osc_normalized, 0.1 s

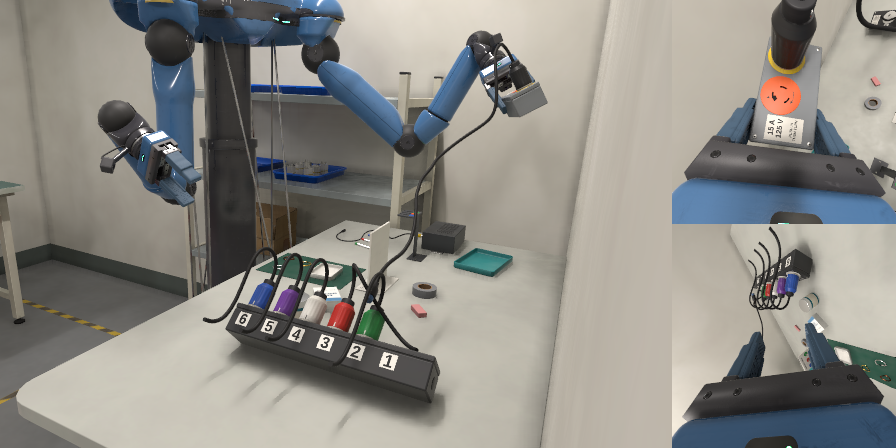R 440 -279 268, 70 44 -56, -60 -8 -80, 58. L 574 504 460, 78 -14 -61, -52 -67 -52, 74. Base. Camera 1399 -527 471, -82 51 -27, 52 85 4

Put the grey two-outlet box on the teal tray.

[0.000, 0.000, 0.000, 0.000, 0.000, 0.000, -0.23, -0.017, 0.070, -0.119, 0.047, 0.039, -0.073, -0.36, 0.000, 0.000, 0.000]
